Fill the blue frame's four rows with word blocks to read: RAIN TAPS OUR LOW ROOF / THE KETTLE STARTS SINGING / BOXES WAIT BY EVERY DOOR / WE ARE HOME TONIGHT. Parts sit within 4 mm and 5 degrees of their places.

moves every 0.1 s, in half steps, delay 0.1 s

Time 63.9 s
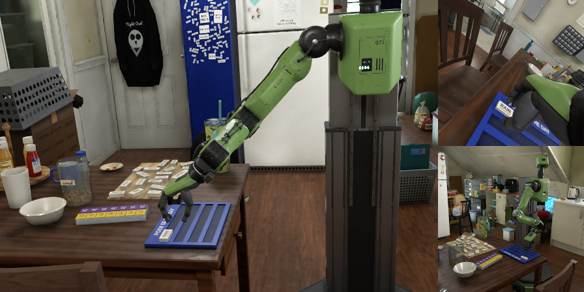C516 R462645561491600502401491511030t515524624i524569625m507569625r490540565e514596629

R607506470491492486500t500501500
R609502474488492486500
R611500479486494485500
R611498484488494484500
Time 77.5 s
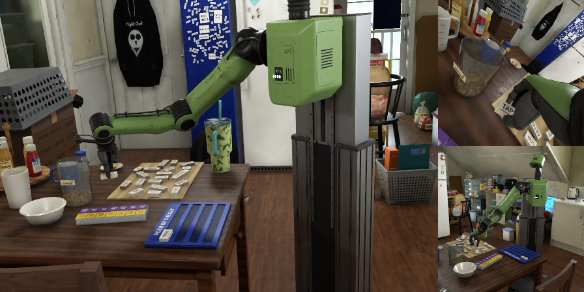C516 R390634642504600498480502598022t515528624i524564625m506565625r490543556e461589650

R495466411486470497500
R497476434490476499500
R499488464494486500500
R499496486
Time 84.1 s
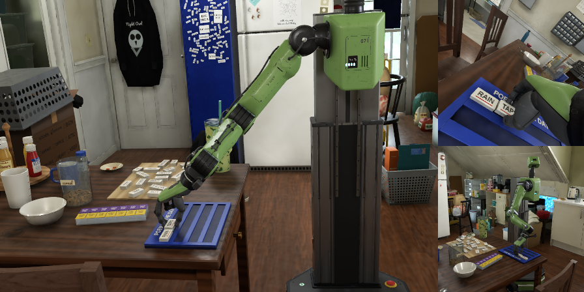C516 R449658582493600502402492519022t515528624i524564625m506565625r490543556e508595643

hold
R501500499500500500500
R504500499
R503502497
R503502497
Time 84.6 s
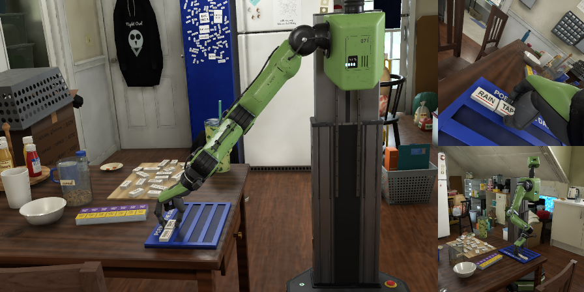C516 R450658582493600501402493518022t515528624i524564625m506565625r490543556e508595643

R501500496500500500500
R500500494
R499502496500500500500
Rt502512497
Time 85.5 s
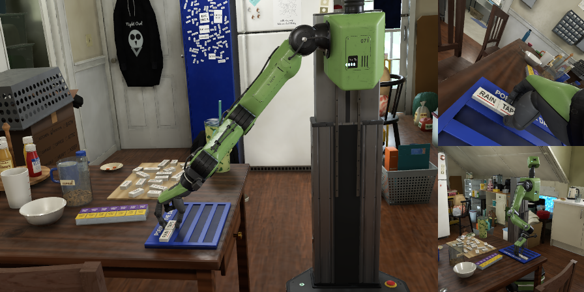C516 R450658581494600501402493518022t515528624i524565626m506565626r490543556e509595642

Rt500498500i500502500m500502500
Rt500497500i500503500m500503500
hold
Rt500498500
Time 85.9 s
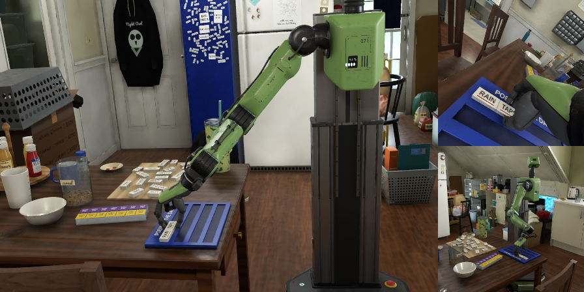C516 R450658581493600501402493518028t515525624i524567626m506568626r490543556e509595642

hold
Ri500501500r500498504
Rr500499505
Rm500501499r500499505
Rr500499505
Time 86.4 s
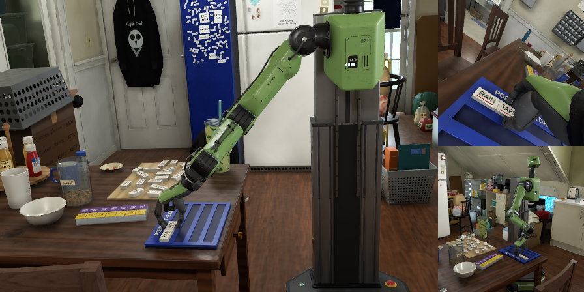C516 R450658581493600501402493518030t514524624i524569626m506569626r490541560e509595642

R500496500r500499505
R500488500501500501500
R500478500
R501468499501500504500
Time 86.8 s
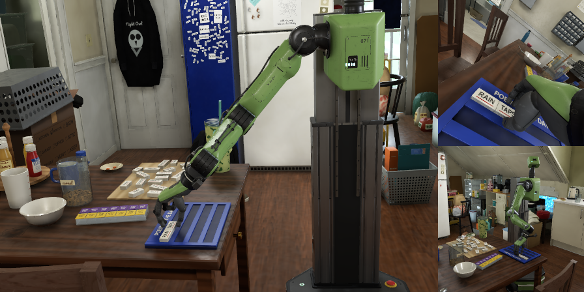C516 R450657581493600502402493518030t514524624i524569626m507569625r490540566e508595642

R501458499503500506500
R506450497503498506500
R536456485500492503500
R568470473499484499500
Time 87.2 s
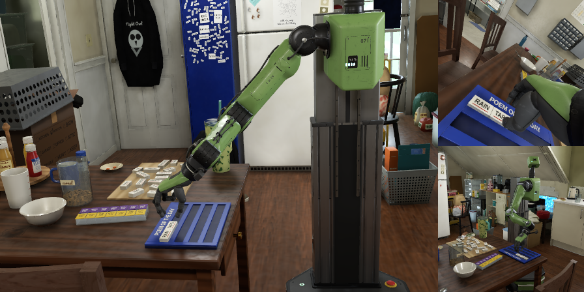C516 R451648580489599503402489517030t514524624i524569626m507569625r490540566e506594644

R591488468494478494500
R601504469492474491500
R605512474489474491500
R605512476487476490500
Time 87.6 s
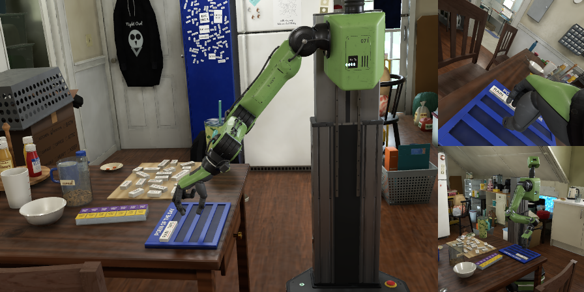C516 R469646574493600497400493502030t514524624i524569626m507569625r490540566e509597648

R605510482487478487500
R608508485487478487500
R609504489486478486500
R608500493483480486500
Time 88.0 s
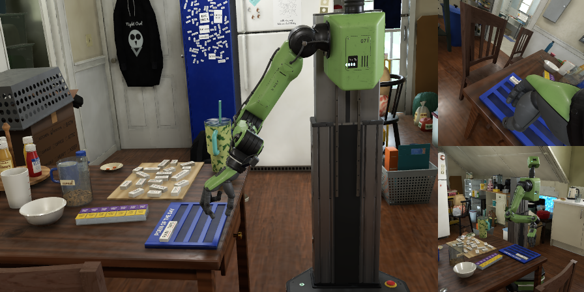C516 R491647571502599488401500486030t514524624i524569626m507569625r490540566e516602654

R609494498483480486500
R609488501483480486500
R606482503482482484500
R605478508482484484500
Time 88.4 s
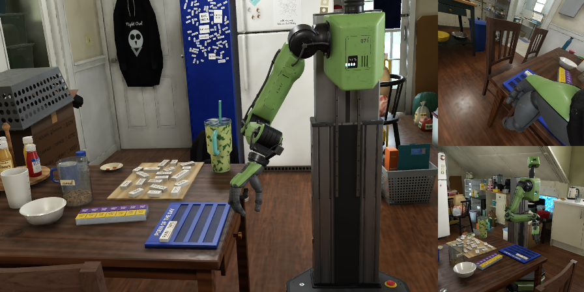C516 R513645570514596477404508472030t514524624i524569626m507569625r490540566e524607662

R603470512481486483500
R600464514481486483500
R597456517479486484500
R592452520479488484500
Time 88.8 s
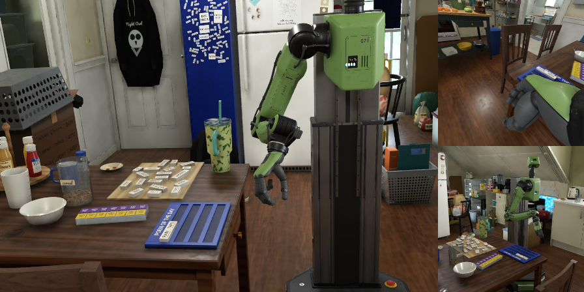C516 R534638572528590466409514461030t514524624i524569626m507569625r490540566e533610670

R575456520480492486500
R553464515486494488500
R530480508492496494500
R513494502497498497500
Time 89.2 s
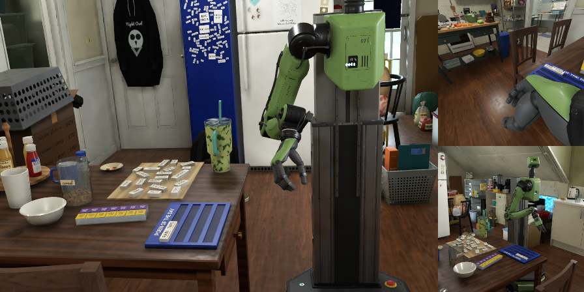C516 R547629576538583458413516454030t514524624i524569626m507569625r490540566e541612677

hold
hold
hold
hold
hold
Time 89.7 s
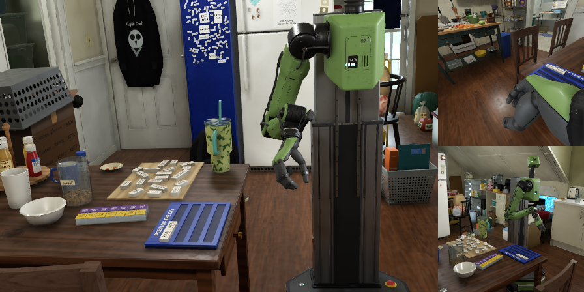C516 R548629576538582458413517453030t514524624i524569626m507569625r490540566e543612678

R501502499
hold
hold
hold
B496500499
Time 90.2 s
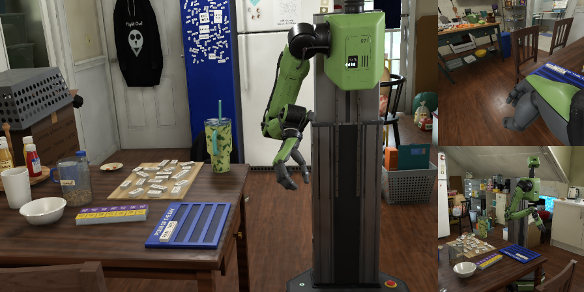C516 R548629576539582458413517453030t514524624i524569626m507569625r490540566e543612678

B486500494
B471500488
R500496506 B456501482
B445501478
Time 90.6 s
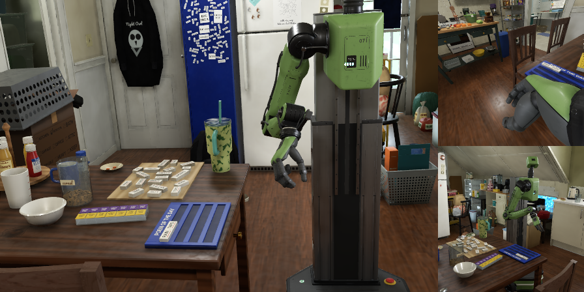C516 R547630583538582457412517455030t514524624i524569626m507569625r490540566e544612684

B439501476
B439501476
R500500500 B443501477
B451501480
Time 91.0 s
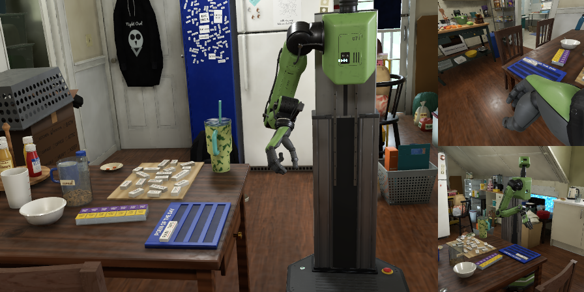C516 R545629613535582454409517461030t514524624i524569626m507569625r490540566e548612711

B463501485
R501502496 B479500491
B492500499
B496500505
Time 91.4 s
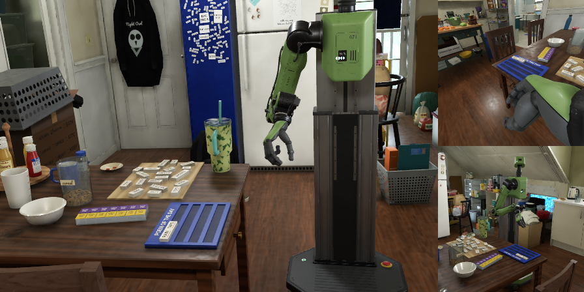C516 R545629630533582453408517465030t514524624i524569626m507569625r490540566e552612731

B494500511
B488500517
B483500522
B477500528
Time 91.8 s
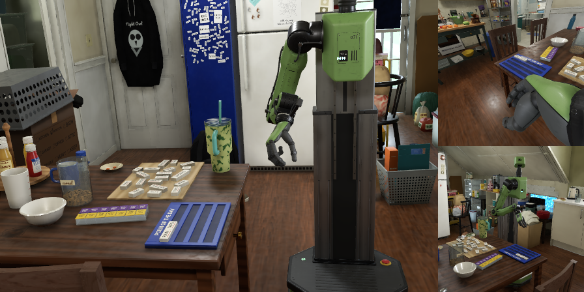C516 R548630629534582454409517462030t514524624i524569626m507569625r490540566e552612731

B473499534
B469499540
B466499544
R501498501 B462499548
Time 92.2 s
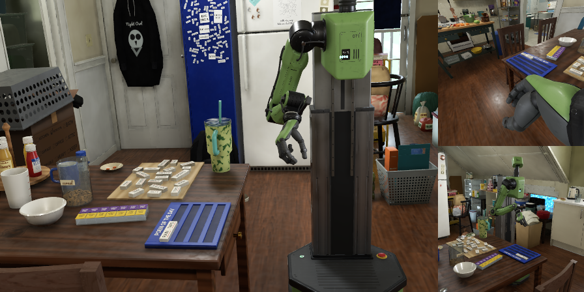C516 R558630634539582458413517453030t514524624i524569626m507569625r490540566e552612735

B458498554
B454498559
B450497563
R500500500 B447497567
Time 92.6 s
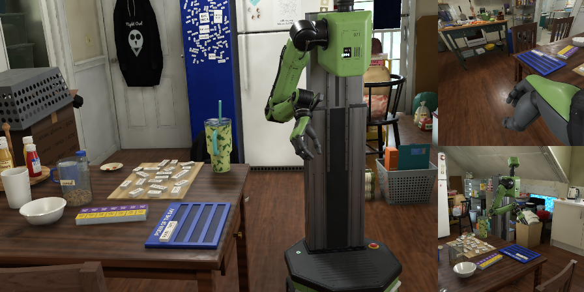C516 R576629645546582466423517438030t514524624i524569626m507569625r490540566e552612744

B444496571
B442496574
B439496577
B436495579
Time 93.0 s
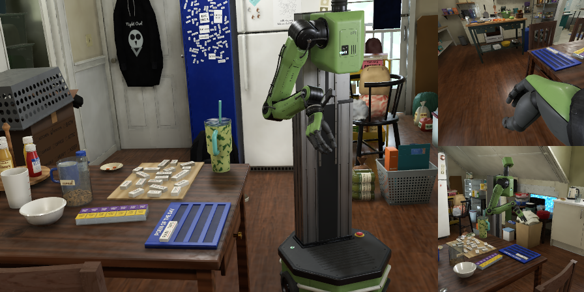C516 R592629659551582474436517425030t514524624i524569626m507569625r490540566e550612751

R501500502 B434495583
B433494585
B431494586
B430494587
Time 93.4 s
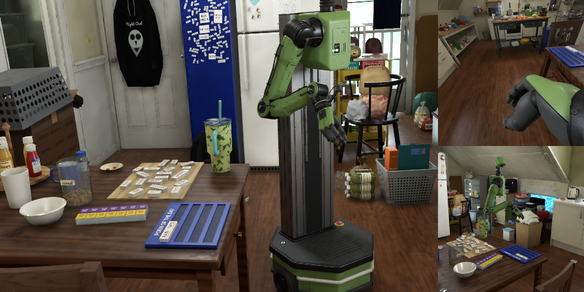C516 R608629681556582488456517412030t514524624i524569626m507569625r490540566e546612761

B429494588
B428493590
B428493590
B428493589
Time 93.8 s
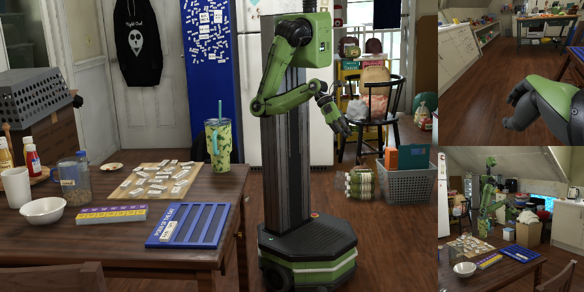C516 R620629713557582504483517403030t514524624i524569626m507569625r490540566e536612772

B429494588
B429494588
B429494588
B430493587
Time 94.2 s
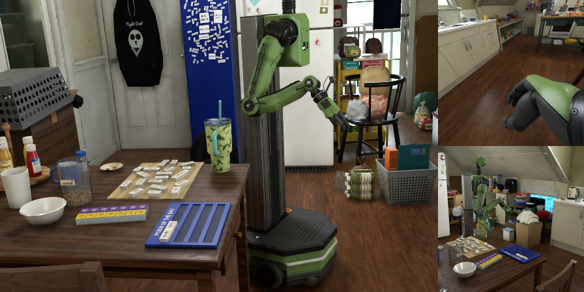C516 R622629739555582517505517402030t514524624i524569626m507569625r490540566e529612777

B432494585
B434494582
R501500498 B436494579
B438494577
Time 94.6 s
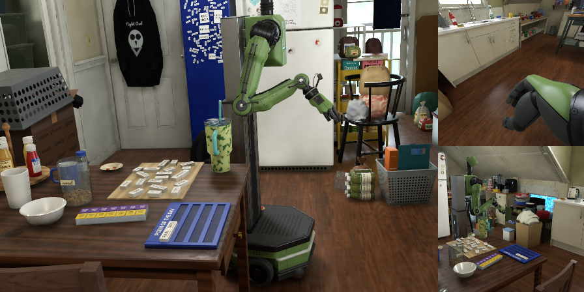C516 R618629767549582530529517406030t514524624i524569626m507569625r490540566e518612781

B441495572
B444495567
B447496563
B450496559
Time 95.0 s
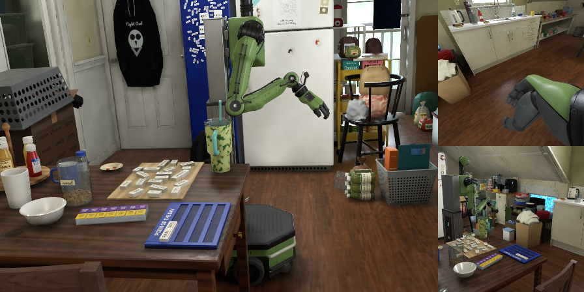C516 R609629790541582540549517415030t514524624i524569626m507569625r490540566e509612782

B453497554
R500500500 B456497550
B460498544
B465498540
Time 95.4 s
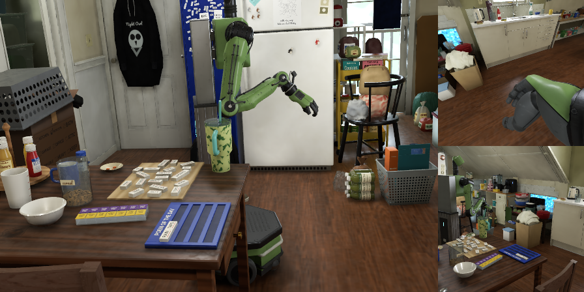C516 R598629807534582546563517424030t514524624i524569626m507569625r490540566e500612782

B469498534
R502502499 B473499529
B477499522
B481499517
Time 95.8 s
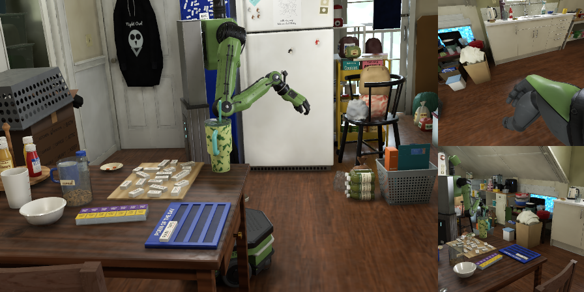C516 R590629816529582550571517431030t514524624i524569626m507569625r490540566e495612780

R500500500 B485500514
B490500509
B495500505
hold
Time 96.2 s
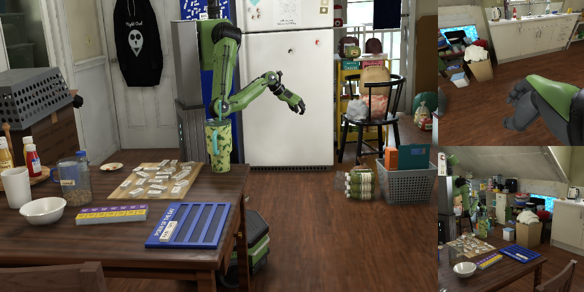C516 R585629818527582551573517434030t514524624i524569626m507569625r490540566e492612779

hold
hold
hold
hold
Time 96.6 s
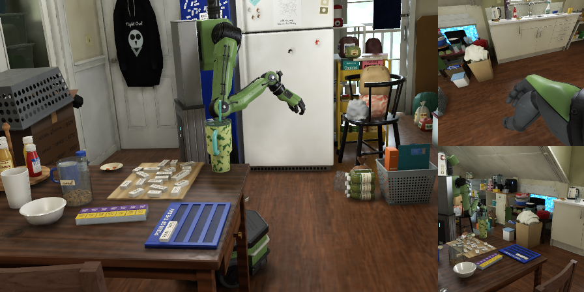C516 R585629819527582551573517434030t514524624i524569626m507569625r490540566e491612779

hold
hold
hold
hold
B495500497
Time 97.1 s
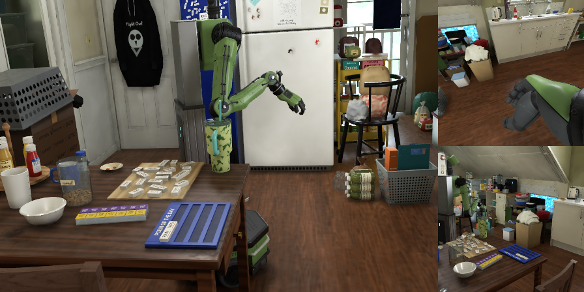C516 R585629819527582551574517434030t514524624i524569626m507569625r490540566e492612779

B486500492
B475500484
B465501474
B456502467
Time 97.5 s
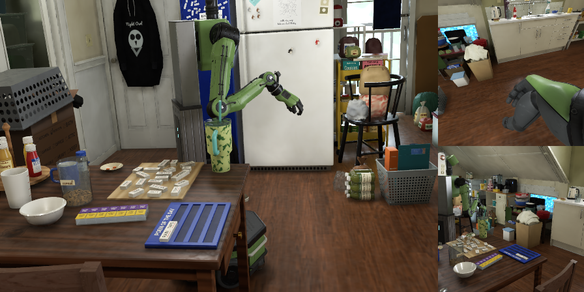C516 R579630816527582550573517433030t514524624i524569626m507569625r490540566e481612777

R496498497 B447502463
B440503462
B435503458
B431504457
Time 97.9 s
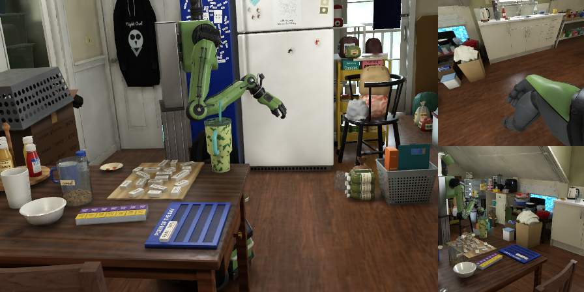C516 R558630803531582548567517428030t514524624i524569626m507569625r490540566e460612772

B428504456
B427504457
B428504459
B430504460
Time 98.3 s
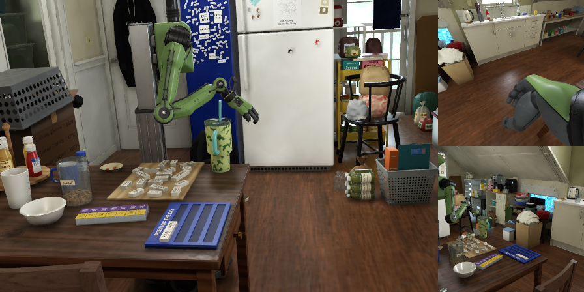C516 R523629788537582544557517420030t514524624i524569626m507569625r490540566e423612770

B434504463
B439503467
B446503472
B454502476
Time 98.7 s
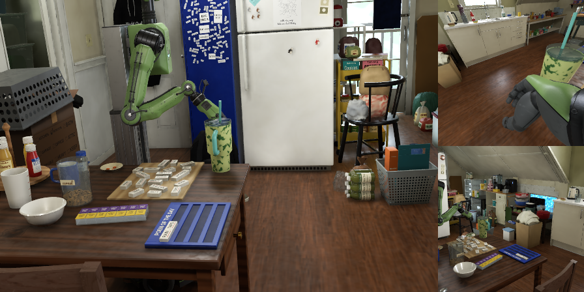C516 R489629778542582539548517414030t514524624i524569626m507569625r490540566e388612771

B463502482
R504502501 B473501488
B483501492
hold
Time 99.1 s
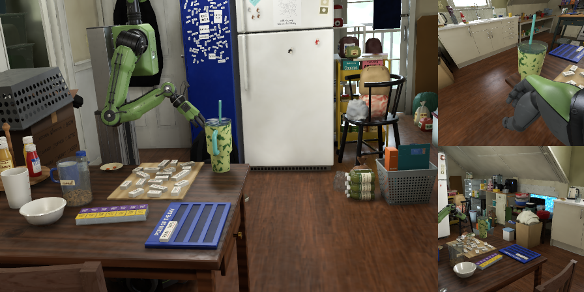C516 R469629774544582537543517411030t514524624i524569626m507569625r490540566e367612774

hold
hold
hold
hold
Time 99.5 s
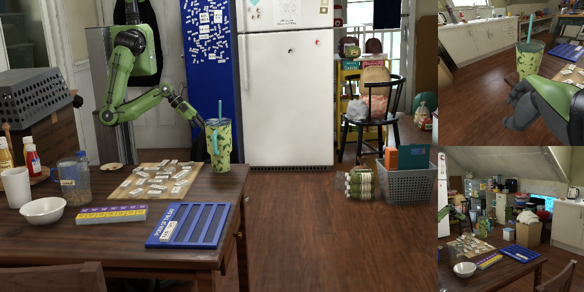C516 R468629775544582537543517411030t514524624i524569626m507569625r490540566e366612774

hold
hold
hold
B501500501
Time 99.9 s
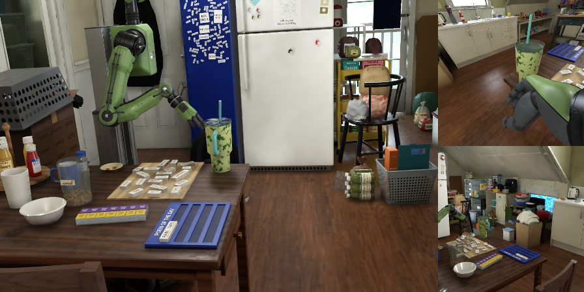C516 R468629774544582536542517411030t514524624i524569626m507569625r490540566e366612774

B505500503
B509500505
B509500504
hold
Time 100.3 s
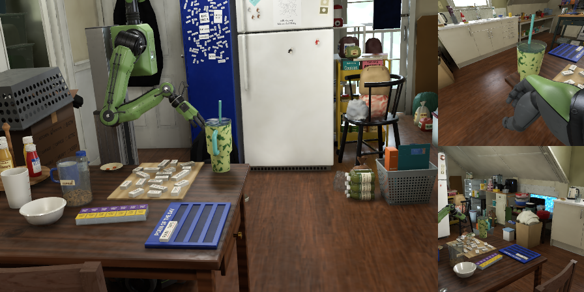C516 R470629775544582537543517411030t514524624i524569626m507569625r490540566e368612774

hold
hold
hold
hold
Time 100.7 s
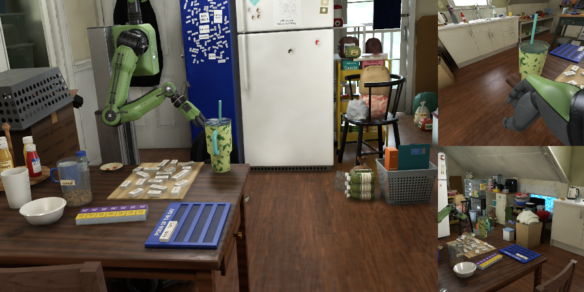C516 R471629775544582537543517411030t514524624i524569626m507569625r490540566e369612773

hold
hold
hold
hold
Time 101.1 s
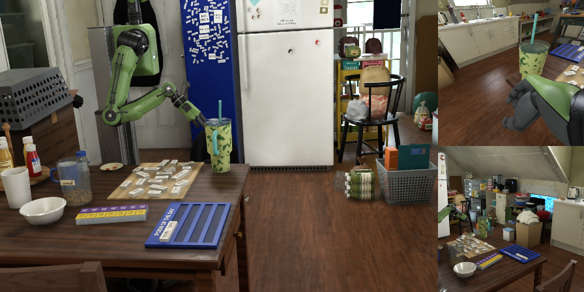C516 R471629775544582537543517411030t514524624i524569626m507569625r490540566e369612773

B498500500
B497500501
hold
hold
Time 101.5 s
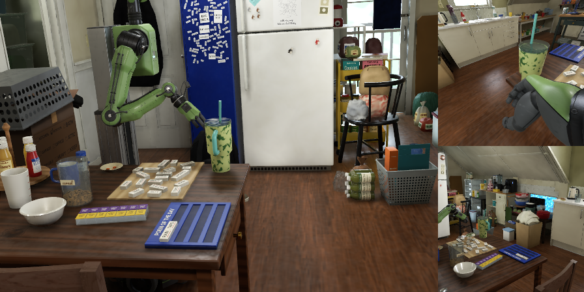C516 R471629775544582537543517411030t514524624i524569626m507569625r490540566e369612774

hold
hold
hold
hold
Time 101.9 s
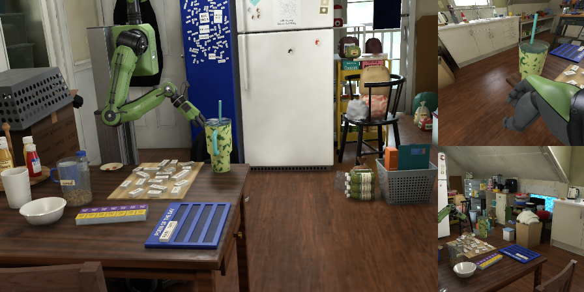C516 R471629775544582537543517412030t514524624i524569626m507569625r490540566e369612774

R500496500
R500484500e500484500
R500466500e500466500
R500456500e500454500
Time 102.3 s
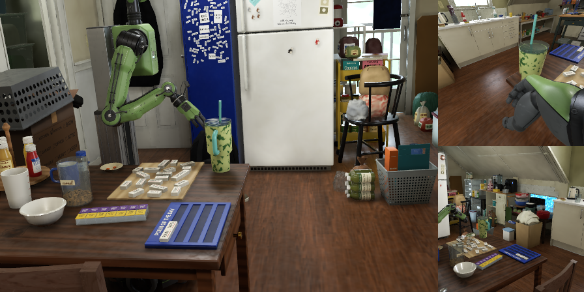C516 R471628775544582537543517411030t514524624i524569626m507569625r490540566e369611773

R500458500e500454500
R500468500e499464501
hold
hold
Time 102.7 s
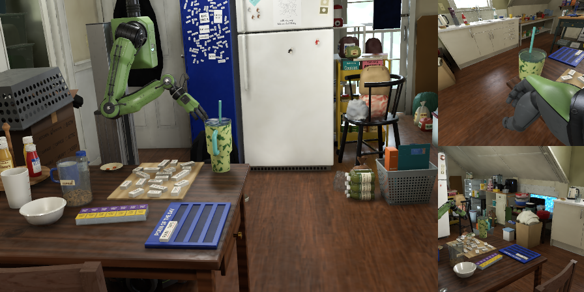C516 R471620775544582537543517411030t514524624i524569626m507569625r490540566e369602773

R500500500
hold
hold
R484512485496500504500t501499500i500502499m500501500
